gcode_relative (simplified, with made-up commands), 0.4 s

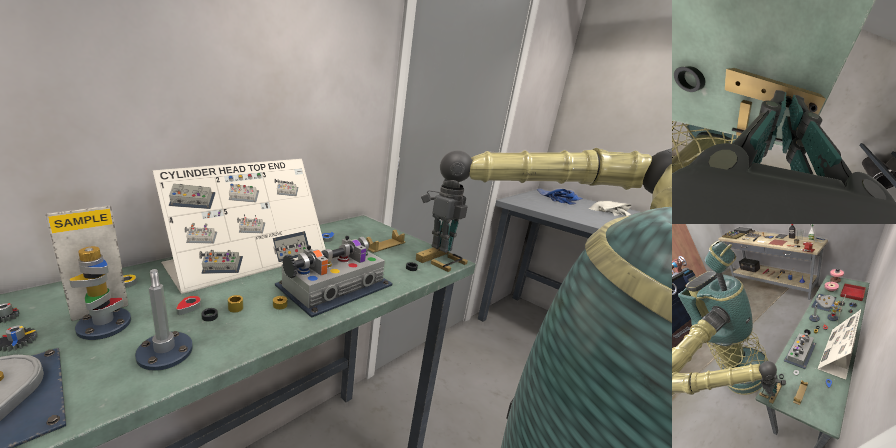R 625 -451 46, 1 0 -100, -3 -100 0, 8. Base. Camera 90 432 456, 71 -61 -35, -64 -77 5

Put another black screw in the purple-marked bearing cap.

G91 G1 X-0.1 Y1.5 Z13.4 A0.0 B0.0 C0.0 S0.0
